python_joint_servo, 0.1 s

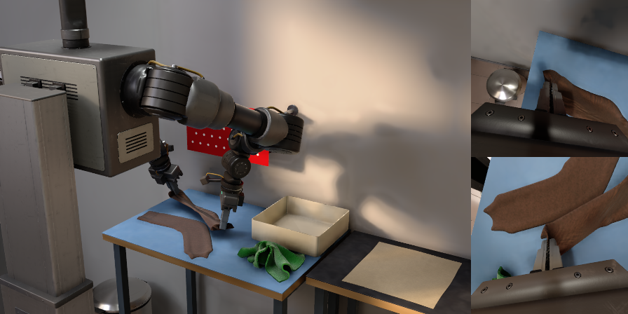R joints 65 22 -96 84 -66 -11 21, 467 -122 850, -10 18 -98, 80 60 3, 3. L joints 56 28 -85 81 -45 -44 121, 609 189 850, 47 -2 -88, 0 -100 3, 3. Torso joints 876. Base. Camera -900 -1088 1640, 79 53 -32, 55 -83 -1
right.servo_j([1.130, 0.379, -1.673, 1.468, -1.147, -0.197, 0.366])
right.gripper.move(0.003)
left.servo_j([0.979, 0.481, -1.478, 1.408, -0.786, -0.775, 2.116])
left.gripper.move(0.003)
torso.move(0.876)
base.move(0.000, 0.000, 0.000)

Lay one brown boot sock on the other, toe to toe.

right.servo_j([1.103, 0.427, -1.669, 1.639, -1.167, -0.260, 0.449])
right.gripper.move(0.000)
left.servo_j([0.936, 0.526, -1.472, 1.600, -0.883, -0.912, 2.277])
left.gripper.move(0.000)
torso.move(0.875)
